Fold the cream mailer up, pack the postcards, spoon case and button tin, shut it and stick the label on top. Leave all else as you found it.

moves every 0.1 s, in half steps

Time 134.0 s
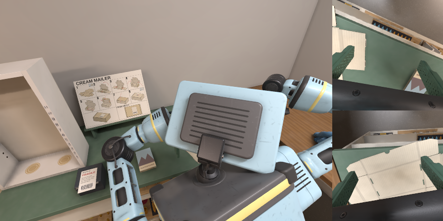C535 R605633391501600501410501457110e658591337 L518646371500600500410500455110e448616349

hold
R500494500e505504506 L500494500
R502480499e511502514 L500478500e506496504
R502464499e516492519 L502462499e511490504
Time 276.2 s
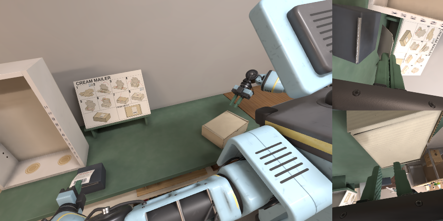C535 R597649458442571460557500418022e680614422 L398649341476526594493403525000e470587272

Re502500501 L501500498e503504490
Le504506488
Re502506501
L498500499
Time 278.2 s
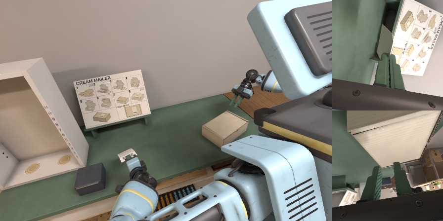C535 R597648458442571460557500418022e680615423 L446647369451524584488403521000e475586262

L591498554500484500500
L591498554500484500500
L591498554500484500500
L591496554501484503500
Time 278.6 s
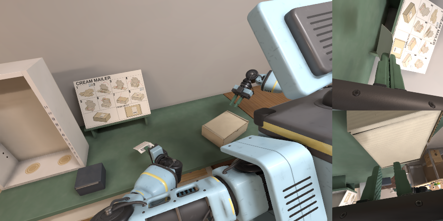C535 R597648458442571460557500418022e680615423 L468646382440525577485403519000e469596276

L590496556501484503500e484564619
L592496557502484501500
L593494555502488501500
L594500549500492500500
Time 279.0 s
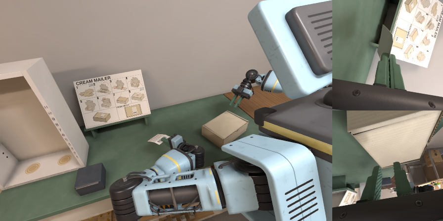C535 R597648458442571460557500418022e680614423 L486646392434524571484403518000e468610303

L594500544502494501500e532558617
L598502541502498501500e542552611
L600500542502502501500e549548604
L599502540502504501500e555544596
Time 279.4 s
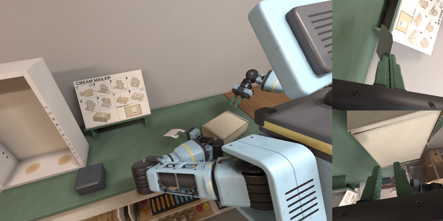C535 R597648458442571460557500418022e680614423 L507646401433523570484403517000e477622327

L599504540502504501500
L599500540502506501500e574562565
L602502539500506500500e587586540
L600504538500504500500e595588531
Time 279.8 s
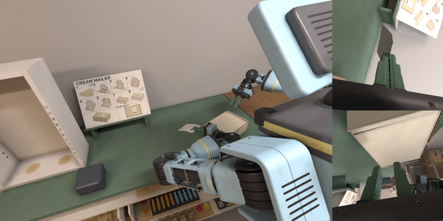C535 R597648458442571460557500418022e680614423 L532646410435523573485403517000e493635341

L600502538502504501500e597568534
L601502541502506501500e595548538
L599502540502506501500e592532540
R500500500 L600502538502506501500
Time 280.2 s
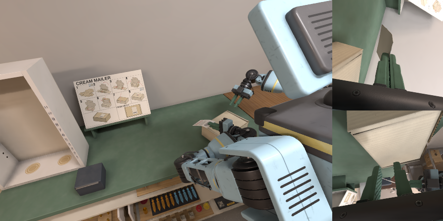C535 R597649458442571460557500418022e680614423 L553647419437522575486402517000e514647349

L600502538500506500500
L601502541500506500500
L601502541502506501500
L602502539502506501500e590488535
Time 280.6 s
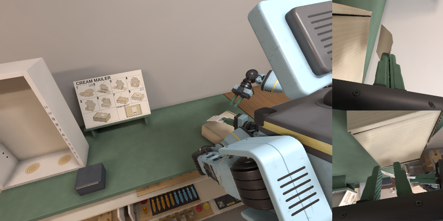C535 R597648458442571460557500418022e680614423 L575647427440521577487402517000e534648358

L600502538501506498500e592490523
L597502539501506498500e601504502
L566502524500504500500e573512491
L527502508
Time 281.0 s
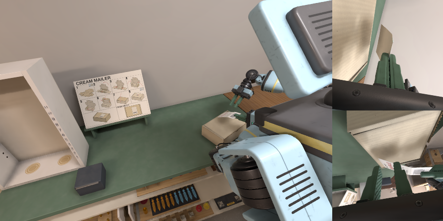C535 R598649458442571460557500418022e680614423 L592648434442521579488402517000e553648360

hold
hold
hold
hold
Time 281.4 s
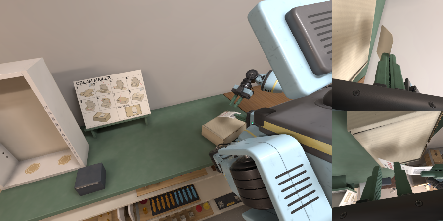C535 R597648458442571460557500418022e680614423 L592648433443521579488402517000e553648359

R490508490 L500510500
R476516480 L499520497e504516484
R462526468500498500500 L496532495e504528471
R453532461 L495542493500502500500
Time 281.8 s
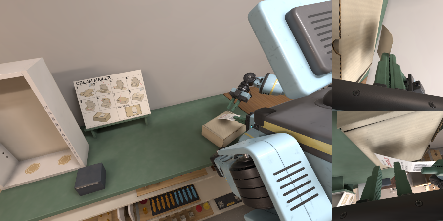C535 R593651454442570459557500418022e679616422 L592652433443521579488402517000e554651356

R449536456500498500500 L497544494
R452532458500498500500 L497540494
R470520475 L500532496
R490510493 L502526496
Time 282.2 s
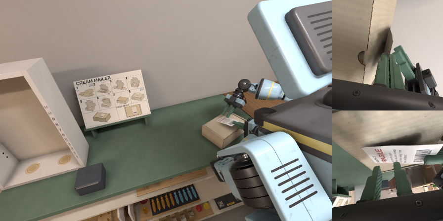C535 R583658446443571459558500419022e675620421 L591661432443521580488402517000e553654353

R500522500 L503514499
R500540500
R500542500
R500530500
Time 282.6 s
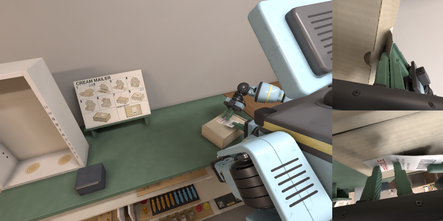C535 R583664447442570459558500419021e674623420 L591662432443521580488402517000e554655352

R500520500
R502520496
hold
hold
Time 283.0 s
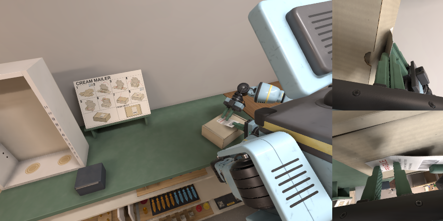C535 R583664447441570459558501418021e674623420 L591662432443521580488402517000e554655352

L500496500500500500513
L502492496
L517494477
L531494455e523514478
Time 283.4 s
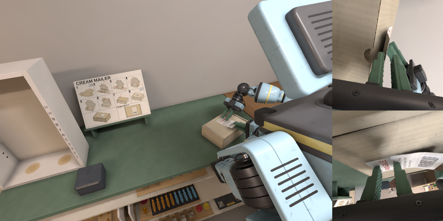C535 R583664447441570459558501419022e674623420 L594661428444521580488402517013e554655352

L536494447e523512483
L528490449502498501500e513500498
L510480448502494501500e506506489
R506514494 L486468449502490501500e504522468
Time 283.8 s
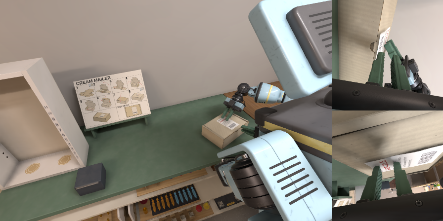C535 R583664447441570459558501418022e674623420 L598658416442520579488402516013e557657348

R515498481 L460460447502486501500e499534452
R526480464 L443454446501484503540e495536443
R536482451 L434452446503482504540e497534437
R537500452 L430456444504478505540e503532431
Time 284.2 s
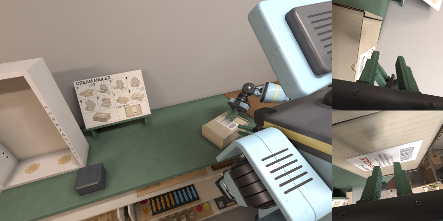C535 R589662439442571459558500418022e682623419 L586648405433519572487402514037e557664337

R525524466 L426462444504476505540e503528436
R508528489 L425464446504476505500e500522441
R500520500 L422466447504476505500e497518446
R502510501 L429470450503478504500e498514453
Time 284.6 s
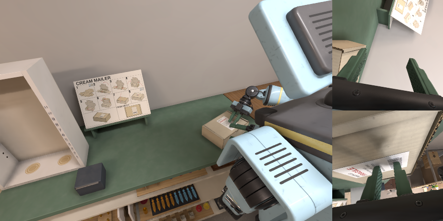C535 R590664436442570459558501419022e687625417 L570641393421515560487401509070e557669324

R509478505 L455482469503486504500e500510470
R520442513500500496540 L484492491501494503500
R538424527504500497540
R556438535505500496540
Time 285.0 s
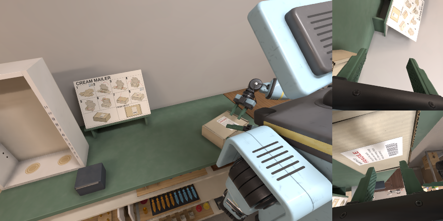C535 R597653440443572460558501418049e690620418 L566639391419514556488401508070e557671320

R574452544504500493529
R580460550504498493500 L500502500
R585462553504498493500
R585464553504500493500
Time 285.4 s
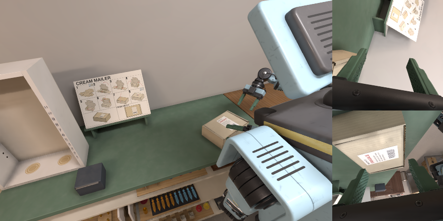C535 R612645449447576462558500419071e697613418 L566639391419514556488401508070e557671320

R587462554504500493500
R578466549504500493500
R549480531
R518494509
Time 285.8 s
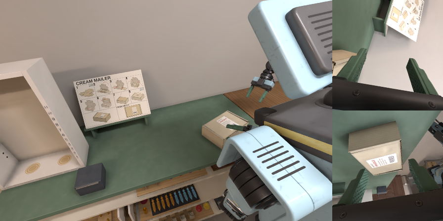C535 R628638458450578464558500419071e701607418 L566639391419514556488401508070e557671320

hold
hold
hold
hold
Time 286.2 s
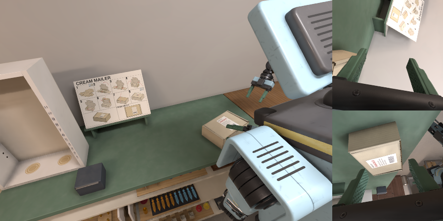C535 R627638458450579464558500419071e701607418 L566639391419514556488401508070e557671320

hold
hold
hold
hold
